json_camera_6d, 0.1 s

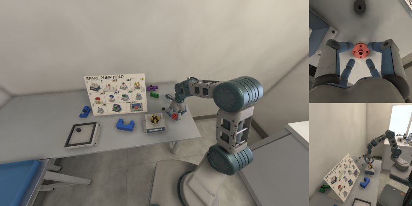R 161 87 787, 0 66 75, 100 -7 6, 57, tips 0 -38 158, 38 0 158, 0 38 158, -38 0 158. Base. Head 12 49. Camera 1540, 0 -66 -75
{"arm": {"position": [0.161, 0.087, 0.787], "rotation": [-0.096, -0.745, 0.660, 0.995, -0.073, 0.062], "gripper": 0.057, "thumb": [0.000, -0.038, 0.158], "index": [0.038, 0.000, 0.158], "middle": [0.000, 0.038, 0.158], "ring": [-0.038, 0.000, 0.158]}, "base": [0.000, 0.000, 0.000], "head": [0.202, 0.850]}

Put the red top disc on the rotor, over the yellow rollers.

{"arm": {"position": [0.161, 0.094, 0.794], "rotation": [-0.095, -0.749, 0.656, 0.996, -0.071, 0.063], "gripper": 0.057, "thumb": [0.000, -0.038, 0.158], "index": [0.039, 0.000, 0.158], "middle": [0.000, 0.038, 0.158], "ring": [-0.038, 0.000, 0.157]}, "base": [0.000, 0.000, 0.000], "head": [0.201, 0.850]}
